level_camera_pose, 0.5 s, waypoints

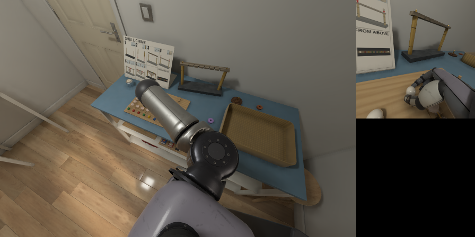R -114 665 592, -16 79 59, 95 -4 31, 10, tips 13 22 104, 13 53 105, 6 37 60, -8 34 54. Base. Head -55 58. Camera 1492, 0 85 53, 100 0 0
R471666398484579559595496531010t500500500i500500500m500500500r500500500 B500500500 E500500

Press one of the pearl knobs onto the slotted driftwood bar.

R471666398484579559595496531000t501506499i501496499m500500498r500501497
